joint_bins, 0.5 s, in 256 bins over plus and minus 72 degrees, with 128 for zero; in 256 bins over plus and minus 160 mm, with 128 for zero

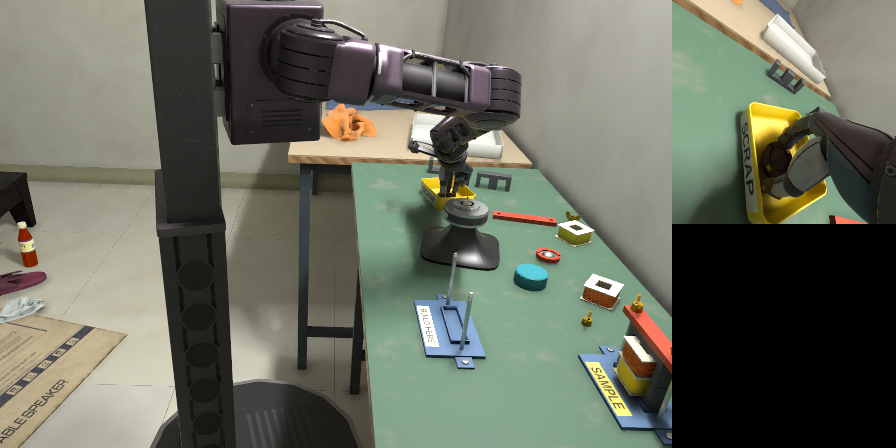R joints 82 5 -119 85 -135 36 -114, 489 133 818, -1 0 -100, 71 70 0, 50, tips 13 7 105, 21 70 105, 5 70 106, -9 36 48, -18 35 43. Torso joints 675. Base. Camera -135 -960 1338, 27 85 -44, 96 -29 4

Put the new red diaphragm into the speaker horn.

136 131 130 136 134 131 127 158 128 129 128 128 128 128 128 128 128 128 127 132 129 127 131 128 128 128 128
